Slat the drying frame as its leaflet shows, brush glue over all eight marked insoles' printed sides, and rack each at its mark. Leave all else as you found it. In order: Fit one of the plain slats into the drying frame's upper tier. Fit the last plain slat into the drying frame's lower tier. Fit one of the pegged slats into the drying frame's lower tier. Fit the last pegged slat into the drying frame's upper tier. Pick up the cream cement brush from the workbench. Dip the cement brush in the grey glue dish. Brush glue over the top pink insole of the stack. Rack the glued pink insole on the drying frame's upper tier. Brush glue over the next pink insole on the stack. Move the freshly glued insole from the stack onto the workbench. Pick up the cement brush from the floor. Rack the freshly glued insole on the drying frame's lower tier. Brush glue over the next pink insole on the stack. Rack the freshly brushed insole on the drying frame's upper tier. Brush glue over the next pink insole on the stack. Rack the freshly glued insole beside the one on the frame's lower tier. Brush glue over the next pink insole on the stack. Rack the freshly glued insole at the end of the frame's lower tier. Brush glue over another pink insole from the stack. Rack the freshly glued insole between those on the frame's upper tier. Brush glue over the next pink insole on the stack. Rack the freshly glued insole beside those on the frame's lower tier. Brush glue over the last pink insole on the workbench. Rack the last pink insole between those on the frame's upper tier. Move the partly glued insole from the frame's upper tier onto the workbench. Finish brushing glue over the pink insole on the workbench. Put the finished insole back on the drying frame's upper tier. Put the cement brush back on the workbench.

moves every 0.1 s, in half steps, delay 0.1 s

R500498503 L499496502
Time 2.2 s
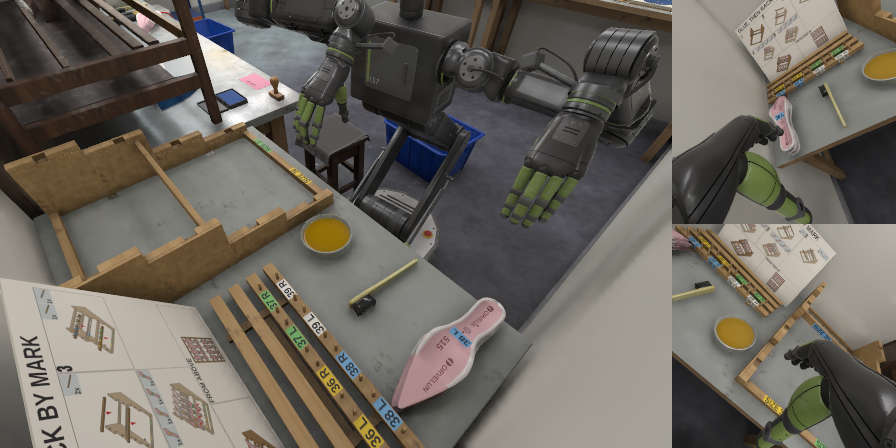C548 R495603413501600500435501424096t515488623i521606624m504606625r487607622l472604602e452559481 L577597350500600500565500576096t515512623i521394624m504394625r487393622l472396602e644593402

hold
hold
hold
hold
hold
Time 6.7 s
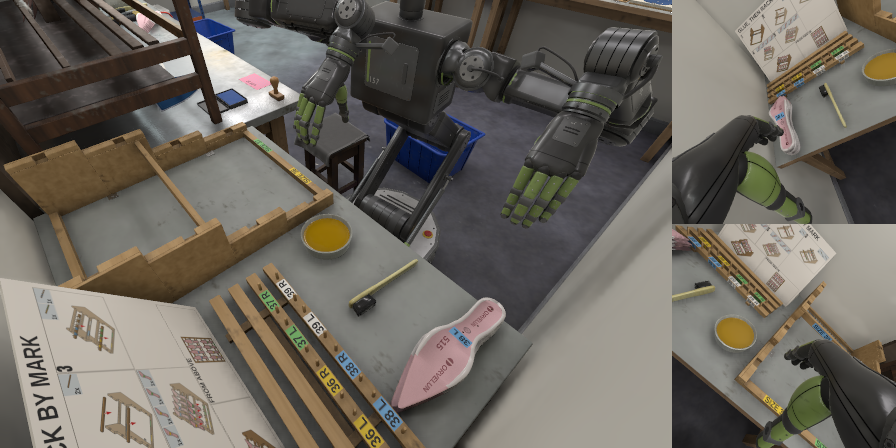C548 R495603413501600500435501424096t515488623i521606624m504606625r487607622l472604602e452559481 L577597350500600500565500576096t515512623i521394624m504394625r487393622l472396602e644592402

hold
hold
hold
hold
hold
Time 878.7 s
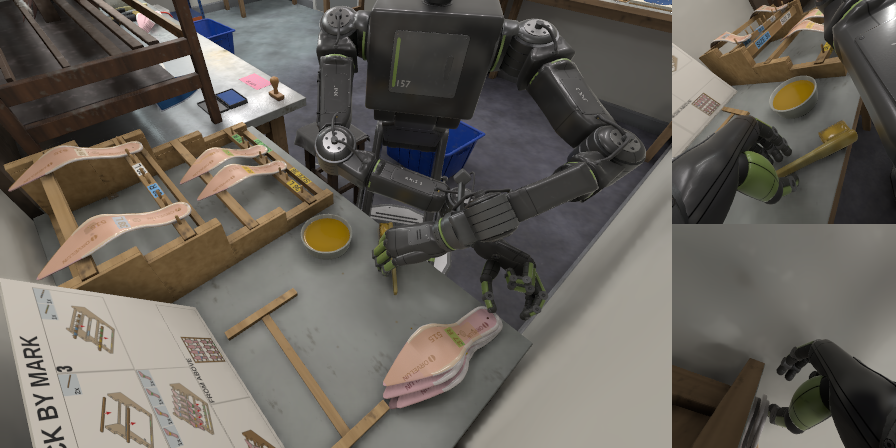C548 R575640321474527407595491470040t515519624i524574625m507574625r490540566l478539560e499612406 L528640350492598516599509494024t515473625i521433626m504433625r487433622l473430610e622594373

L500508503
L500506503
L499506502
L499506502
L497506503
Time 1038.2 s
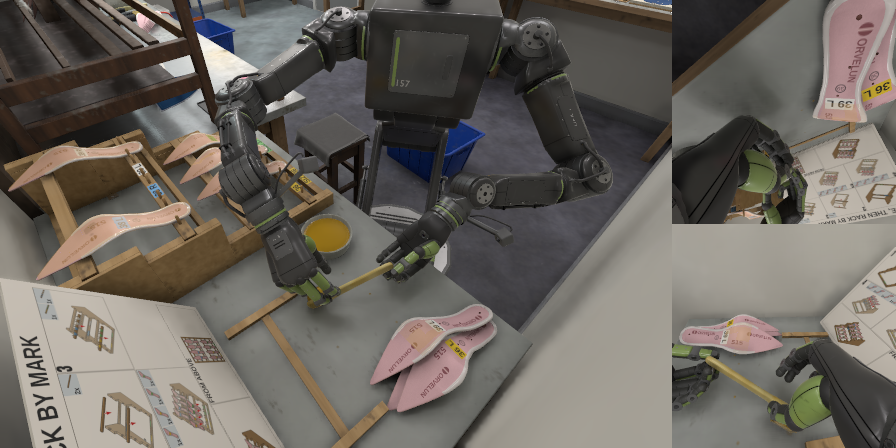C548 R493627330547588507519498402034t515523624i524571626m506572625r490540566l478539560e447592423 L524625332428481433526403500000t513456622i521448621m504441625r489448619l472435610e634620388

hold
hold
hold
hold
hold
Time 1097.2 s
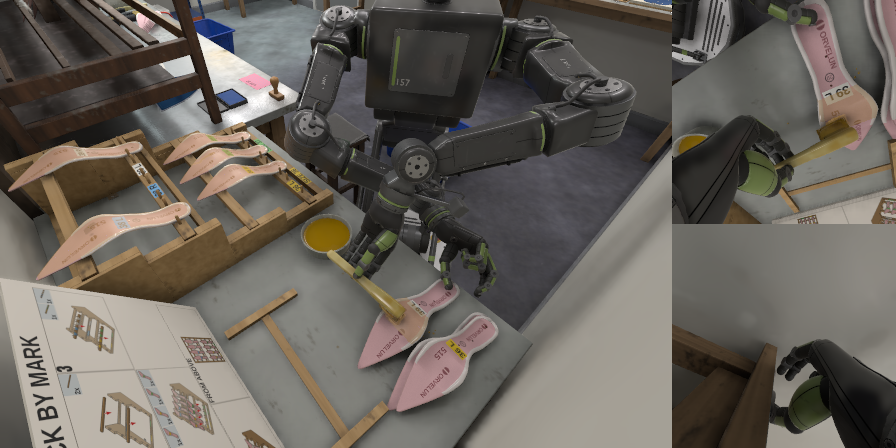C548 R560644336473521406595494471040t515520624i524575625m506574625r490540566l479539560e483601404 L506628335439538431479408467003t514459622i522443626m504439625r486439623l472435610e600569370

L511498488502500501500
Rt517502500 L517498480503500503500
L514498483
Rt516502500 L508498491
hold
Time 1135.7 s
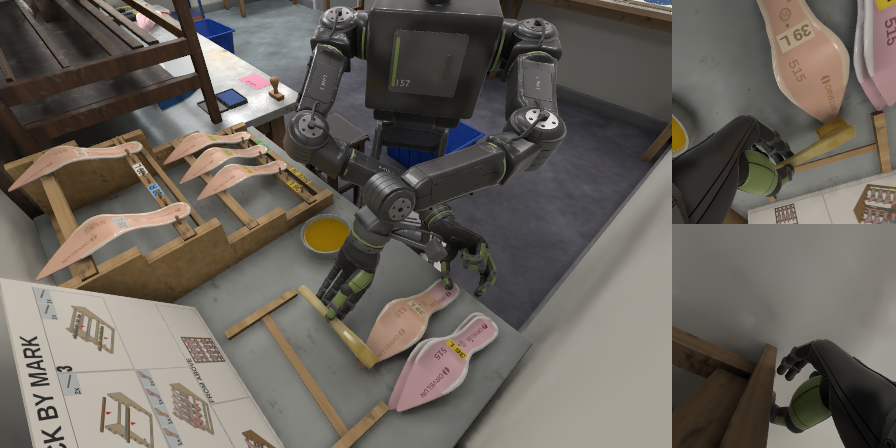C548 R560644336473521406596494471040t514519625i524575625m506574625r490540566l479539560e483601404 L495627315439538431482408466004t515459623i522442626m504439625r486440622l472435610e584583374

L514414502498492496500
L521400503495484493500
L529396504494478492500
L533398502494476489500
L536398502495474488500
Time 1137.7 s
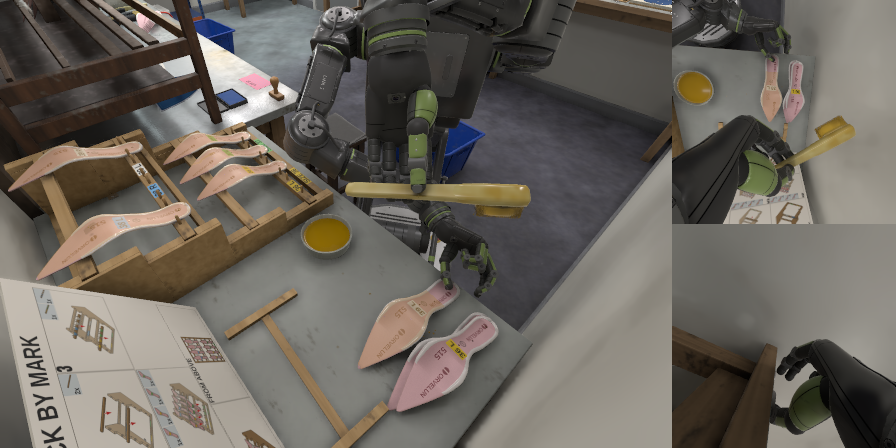C548 R560644335473521406596494471040t514519624i524575625m506574625r490540566l479539560e483601404 L519557314495534406478408468004t515459623i522442626m504439625r486440622l472435610e572542387

hold
hold
R500492503
R499482502t510500501
R499484502t507500501
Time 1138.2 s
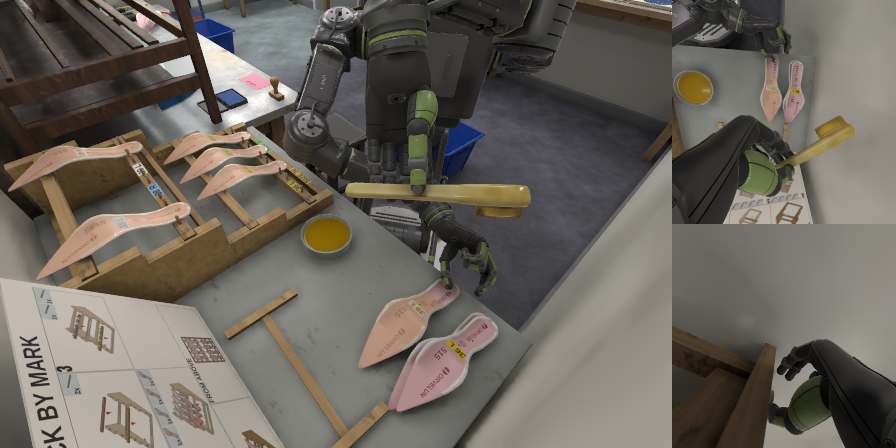C548 R560643335473522406595494471040t520519624i524575625m506574625r490540566l479539560e482600404 L519557314495534406478408468004t515459623i522442626m504439625r486440622l472435610e572542387

hold
Rt500500501
Rt499500500
Rt497500500
R502492504t496488499i500510500m500511500e501490496
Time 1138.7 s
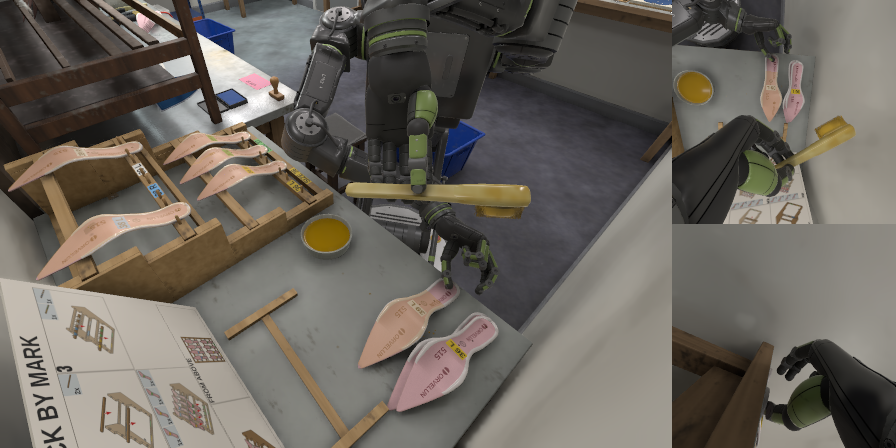C548 R560642335473522406595493471040t521519625i524575625m506574625r490540566l479539560e482600404 L519557314495534406478408468004t515459623i522442626m504439625r486440622l472435610e572542387

R503480505t495488499i500512500m500512500
R505474504503502500500t496490499
R499478502508506497500t497496500i500504500
R493480502514510491500
R487478499522514487500
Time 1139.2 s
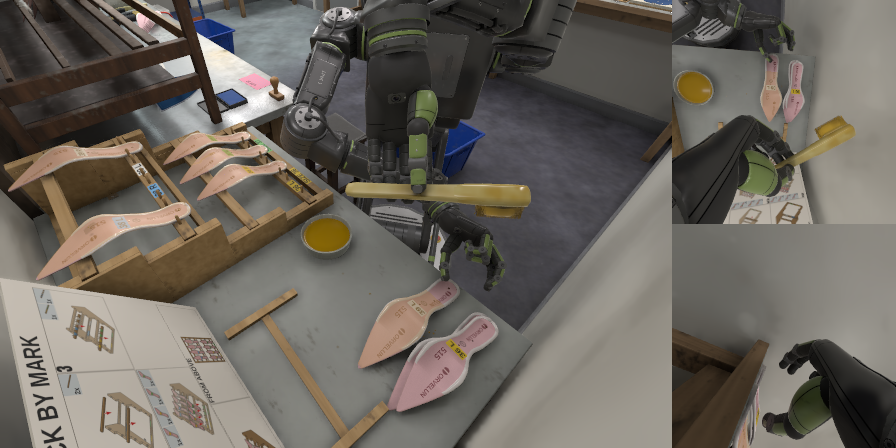C548 R559637336470529409594492466064t515507624i524586625m506586625r490540566l479539560e482596403 L519556314495534406478408468004t515459623i522442626m504439625r486440622l472435610e572542387

R486476498526516485500
R486474498527516484500
R486476498527516484500
R484478497527518484500e497470495
R481480494527518484500
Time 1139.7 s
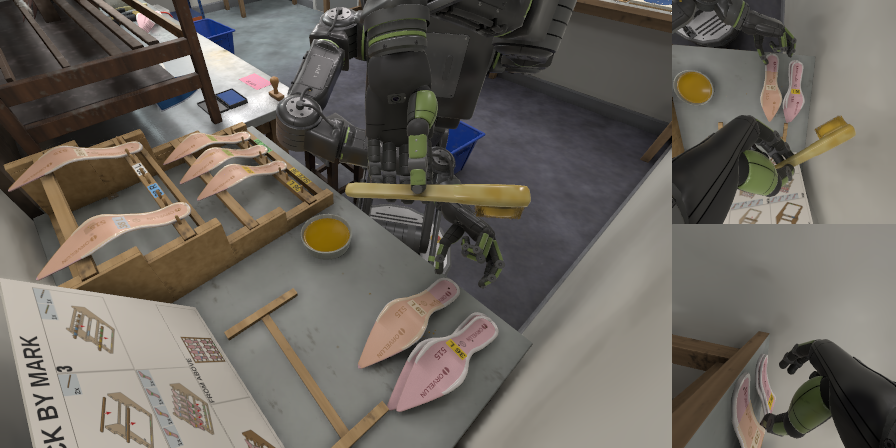C548 R555633335463555425586490450064t515507625i524586625m506586625r490540566l479539560e480589402 L519557314495534406478408468004t515459623i522442626m504439625r486440622l472435610e572542387

R481482491527518484500
R481486489529518485500
R481488489529516485500
R479490487527516484500
R476494485527518484500
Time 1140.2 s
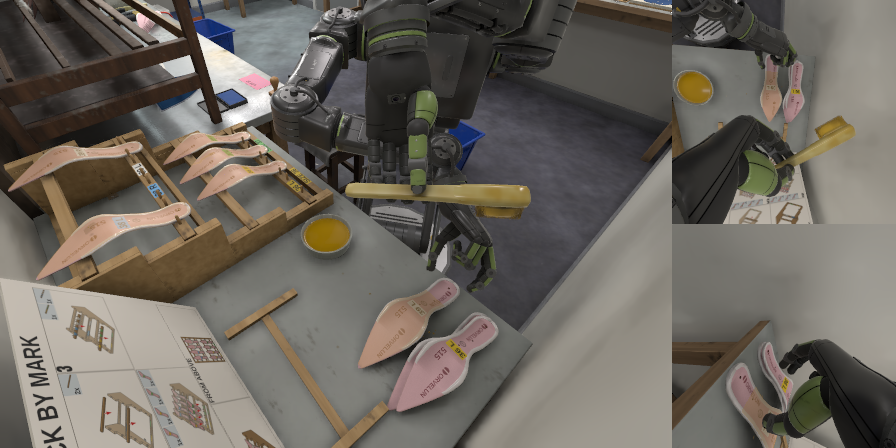C548 R549631333462578450575494434064t515507625i524586625m506586625r490540566l479539560e479585401 L519557314495534406478408468004t515459623i522442626m504439625r486440622l472435610e572542387

R478496483526516485500
R479496484526516485500
R481496486522514487500
R487496491514510491500
R493496496508506494500
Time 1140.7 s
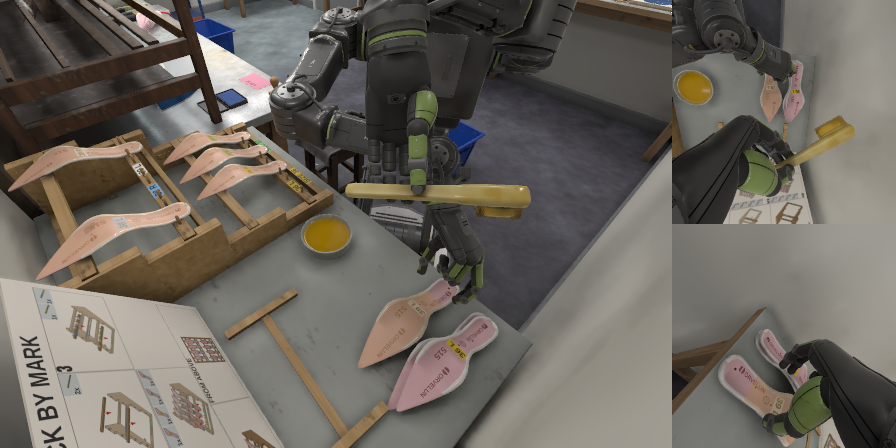C548 R543631329467591473565501424064t515507625i524586625m506586625r490540566l479539560e479583401 L519557314495534406478408468004t515459623i522442626m504439625r486440622l472435610e572542387

hold
hold
hold
hold
hold
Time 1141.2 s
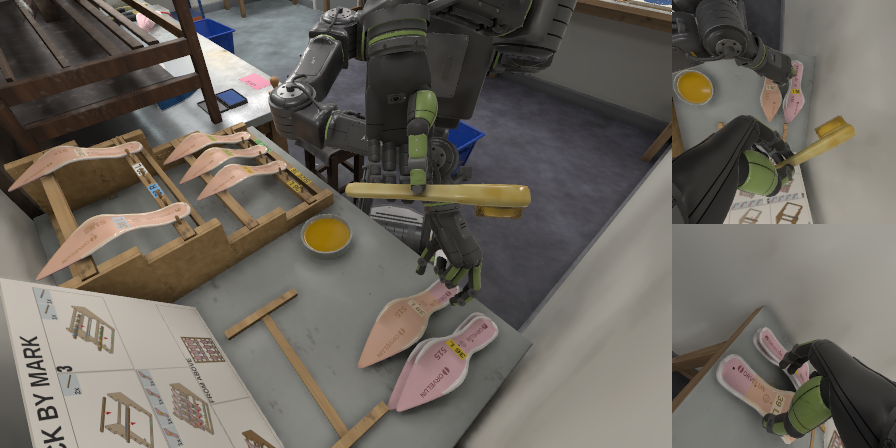C548 R543631329468591475564501423064t515507625i524586625m506586625r490540566l479539560e479583401 L519557314495534406478408468004t515459623i522442626m504439625r486440622l472435610e572542387

hold
hold
hold
hold
hold
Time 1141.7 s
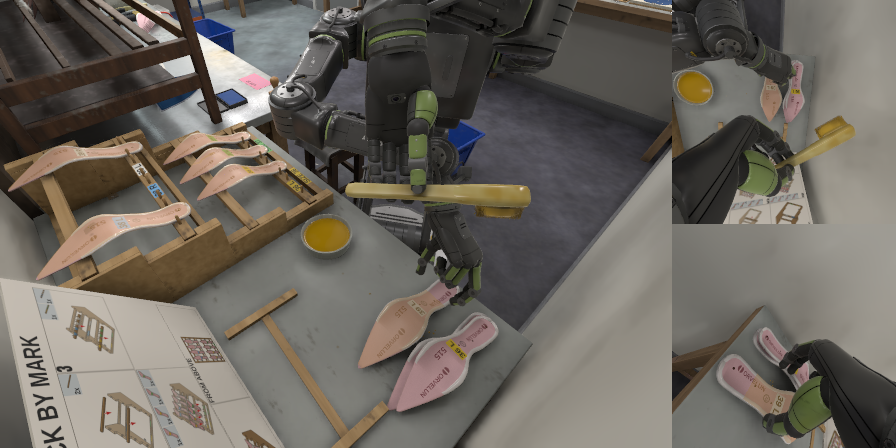C548 R543631329468591475564501423064t515507625i524586625m506586625r490540566l479539560e479583401 L519557314495534406478408468004t515459623i522442626m504439625r486440622l472435610e572542387

hold
hold
hold
hold
hold
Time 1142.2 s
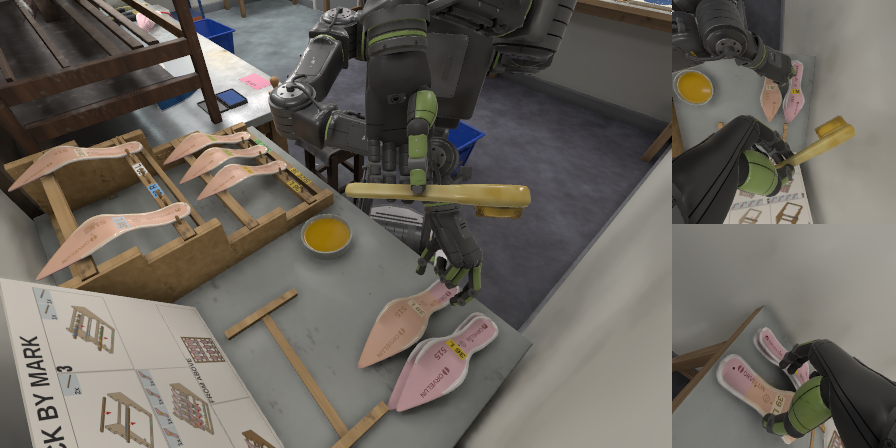C548 R543631329468591475564501423064t515507625i524586625m506586625r490540566l479539560e479583401 L519557314495534406478408468004t515459623i522442626m504439625r486440622l472435610e572542387

hold
hold
hold
hold
hold
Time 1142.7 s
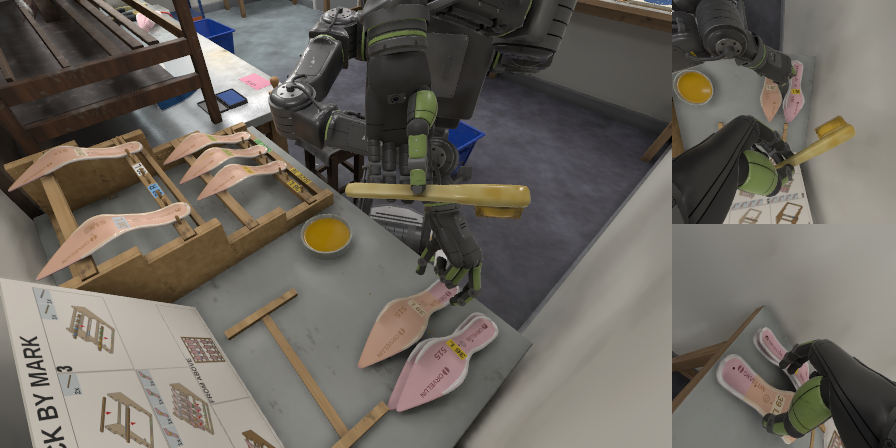C548 R543631329468591475564501423064t515507625i524586625m506586625r490540566l479539560e479583401 L519557314495534406478408468004t515459623i522442626m504439625r486440622l472435610e572542387

hold
hold
hold
hold
hold
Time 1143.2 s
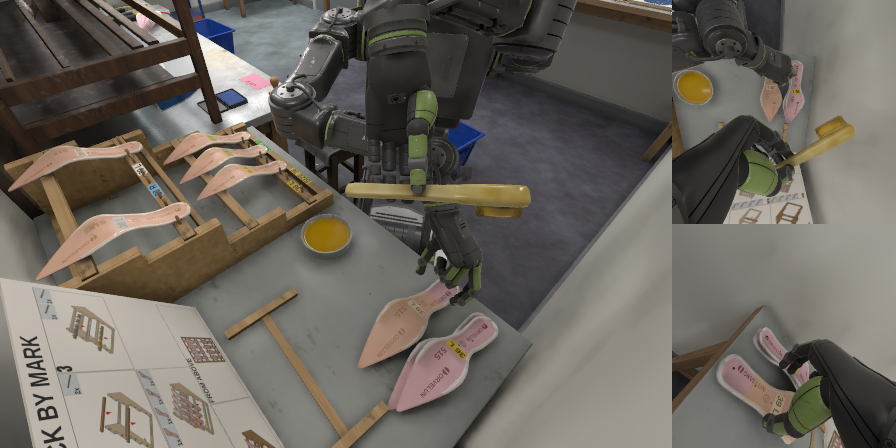C548 R543631329468591475564501423064t515507625i524586625m506586625r490540566l479539560e479583401 L519557314495534406478408468004t515459623i522442626m504439625r486440622l472435610e572542387

hold
hold
hold
R494514498502500501500
R489532491502502501500
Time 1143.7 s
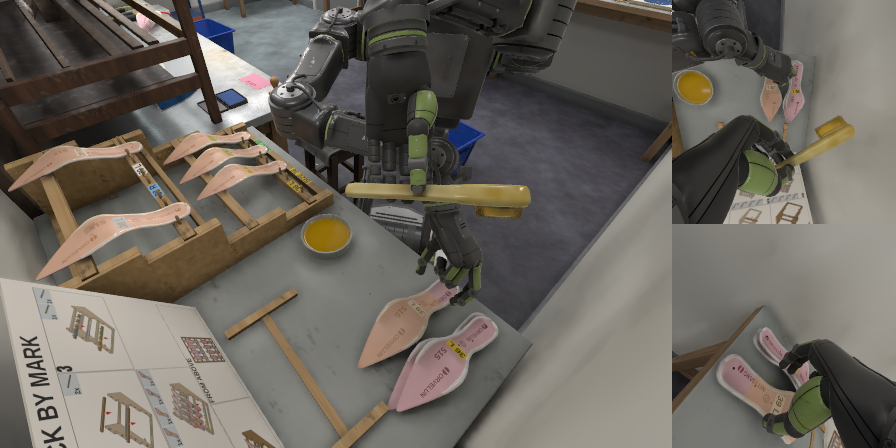C548 R542632329468591475564502423064t515507625i524586625m506586625r490540566l479539560e479584401 L519556314495534406478408468004t515459623i522442626m504439625r486440622l472435610e572542387

R488540489e500516503
R488540489
R488530492
R491520495
R496510499
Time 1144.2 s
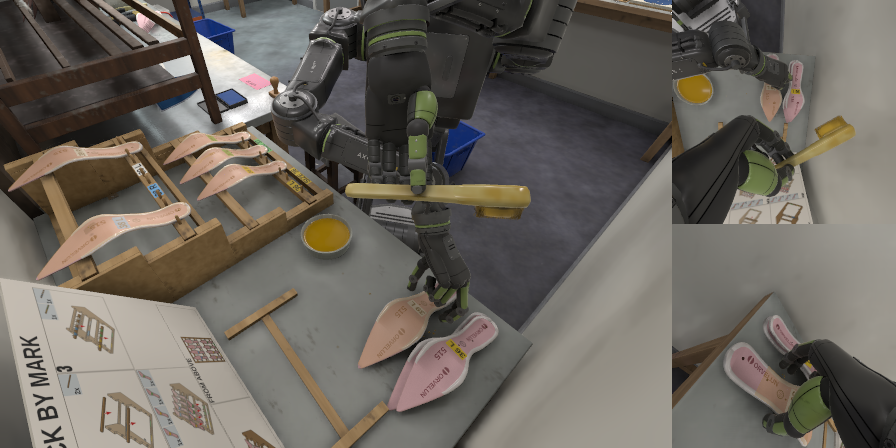C548 R539642326467591476563502423064t515507625i524586625m506586625r490540566l479539560e479588402 L519557314495534406478408468004t515459623i522442626m504439625r486440622l472435610e572542387

hold
hold
hold
hold
hold
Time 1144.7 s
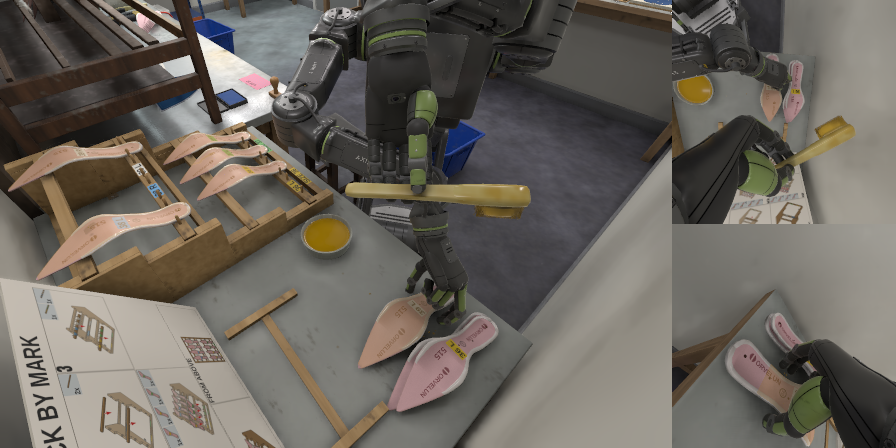C548 R539642326467591476563502423064t515507625i524586625m506586625r490540566l479539560e479589402 L519557314495534406478408468004t515459623i522442626m504439625r486440622l472435610e572542387

R502496501
hold
hold
R500496503
hold
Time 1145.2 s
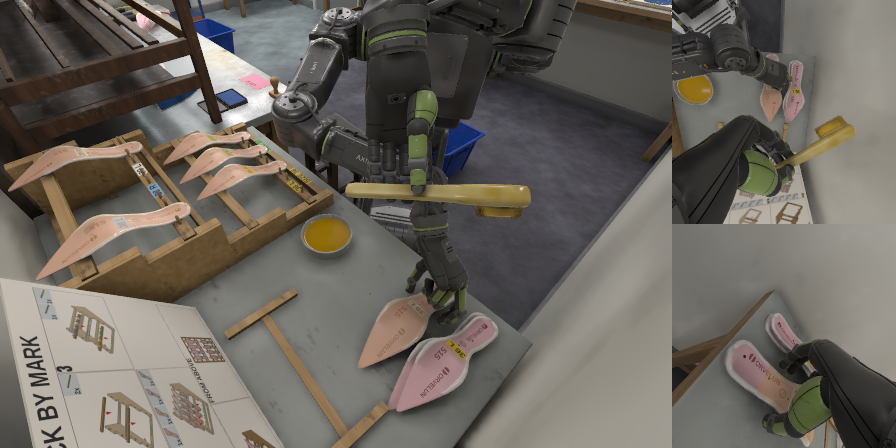C548 R539642326467591476563502423064t515507625i524586625m506586625r490540566l479539560e479588402 L519557314495534406478408468004t515459623i522442626m504439625r486440622l472435610e572542387

hold
hold
Rt502513500i498490500m498491501
hold
R502498501i498490500m498491500
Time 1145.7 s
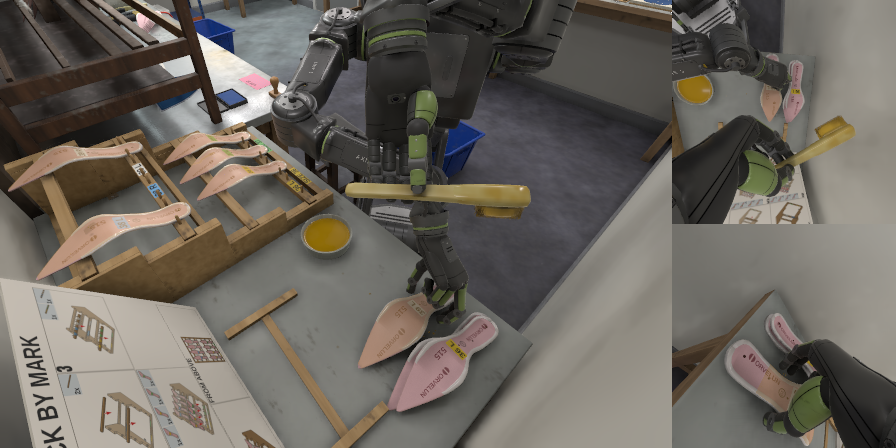C548 R539642326467591476563502423048t516516625i522579625m505580626r490540566l479539560e479588402 L519557314495534406478408468004t515459623i522442626m504439625r486440622l472435610e572542387

Ri499493500m499493500
Rt500506500i499491500m499489499
Rt500507499i499491500m500489498
Ri499490499m500488497
Ri499490499m501488496
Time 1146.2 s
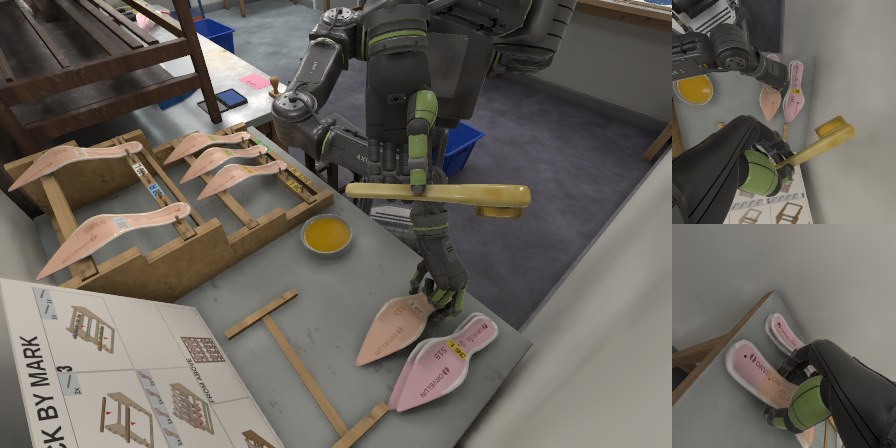C548 R539642326467591476563502423044t517514625i521573626m503573626r490540566l479539560e479588402 L519557314495534406478408468004t515459623i522442626m504439625r486440622l472435610e572542387

Ri500490498m501489496
Ri500493498m502491496
hold
hold
hold
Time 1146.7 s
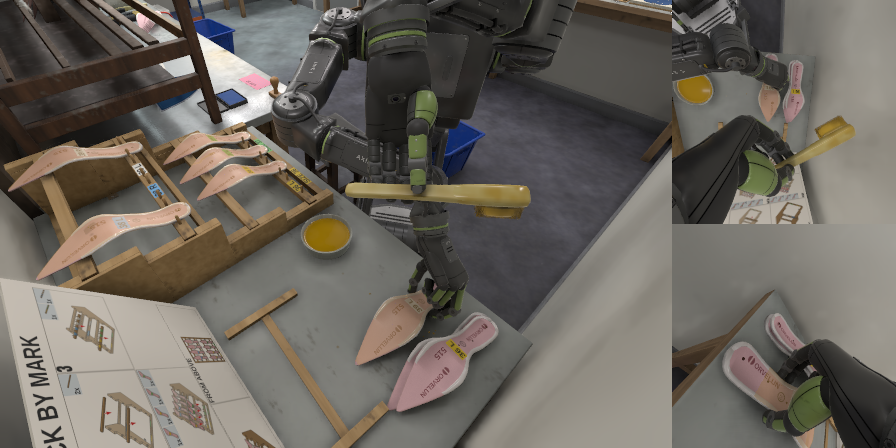C548 R539642326467591476563502423043t517511625i521569625m505569624r490540566l479539560e479588402 L519557314495534406478408468004t515459623i522442626m504439625r486440622l472435610e572542387

hold
R500486503
R500474503
R490458505499494502500 L503500508502504501500
R479452508500484503500 L505504518505510504500
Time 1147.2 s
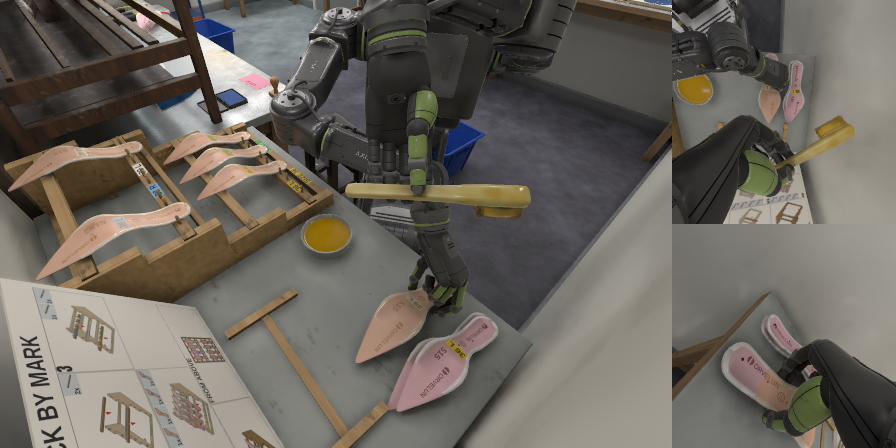C548 R538637327467591475565502424043t517511625i521569625m505569624r490540566l479539560e478586402 L519557315494534406478408468004t515459623i522442626m504439625r486440622l472435610e574542386

R467462514502476501500 L509510529509520508500
R459480517500470500500 L512514537512528511500e579492468
R453490517500466500500 L517518541515530513500
R453496517500466500500 L516518543516532512500
R453502517500468500500e451496529 L513518543516532512500
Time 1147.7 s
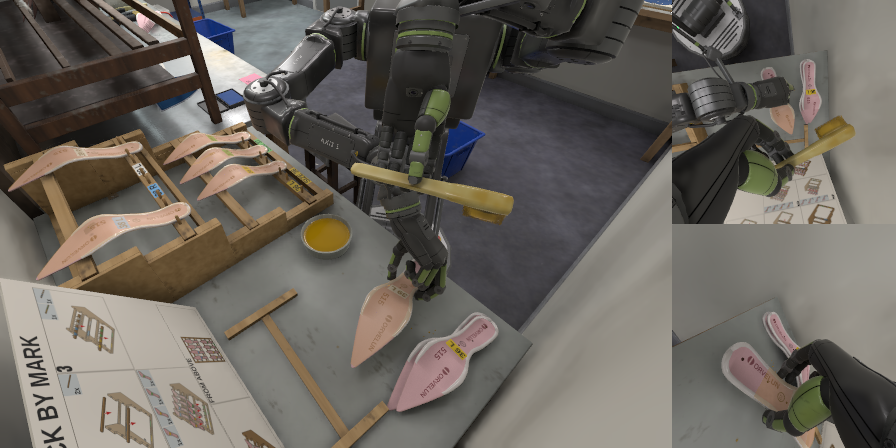C548 R527632330475591467583503445043t517511625i521569625m505569624r490540566l479539560e463584408 L521562324468543415478410463004t515459623i522442626m504439625r486441622l472435610e594542378

R450508518502468501500 L513518543516532512500
R451510516502466501500 L514520542516532512500
R454514516500468500500 L513520540516532512500
R465526512500476500500 L513520540516532512500
R478534507499484502500 L513522540514532512500
